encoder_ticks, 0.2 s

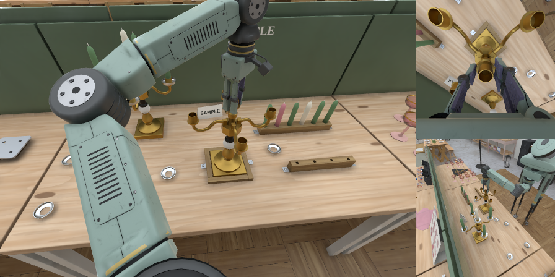R joints -15 109 72 90 71 107 69, 651 -277 1031, 0 0 -100, -51 86 0, 36. Torso joints 620. Base. Camera 233 -30 1352, 66 -26 -70, -36 -93 0
1877,3284,2872,3070,2853,3260,2829,36,620,0,0,2048

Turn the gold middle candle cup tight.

1879,3266,2854,3075,2867,3277,3128,0,620,0,0,2048
